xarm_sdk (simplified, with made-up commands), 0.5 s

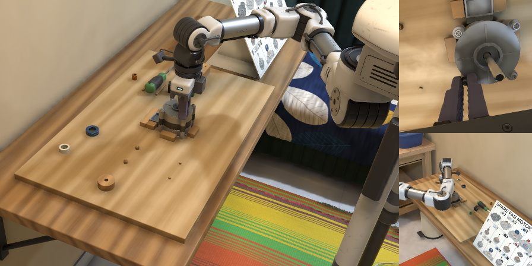R 635 91 99, 0 0 -100, 34 -94 0, 8. Base. Camera -33 1008 898, 44 -66 -60, -79 -61 9
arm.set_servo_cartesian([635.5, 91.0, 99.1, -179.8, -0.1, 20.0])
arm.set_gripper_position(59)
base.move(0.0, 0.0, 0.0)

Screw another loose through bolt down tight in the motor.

arm.set_servo_cartesian([635.4, 91.9, 99.1, -179.9, -0.1, -48.8])
arm.set_gripper_position(0)
base.move(0.1, 0.1, 0.0)
